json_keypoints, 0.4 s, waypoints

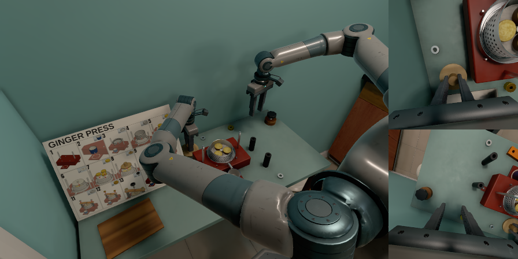R 615 -222 145, 0 0 -100, -5 100 0, 50. L 706 119 28, 0 0 -100, -99 17 0, 28. Base. Camera 52 491 841, 62 -39 -68, -56 -83 -4
{"right": {"points": [615.3, -221.9, 265.4, 616.9, -257.0, 145.5, 613.3, -187.1, 145.4]}, "left": {"points": [706.0, 118.2, 147.9, 682.6, 122.7, 27.9, 729.4, 114.8, 27.9]}, "base": [0.0, 0.0, 0.000]}

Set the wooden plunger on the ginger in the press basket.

{"right": {"points": [615.3, -221.7, 265.5, 616.8, -257.0, 145.6, 613.2, -187.1, 145.4]}, "left": {"points": [675.5, 101.7, 288.1, 653.9, 105.9, 168.1, 697.0, 98.7, 168.1]}, "base": [0.0, -0.1, 0.000]}
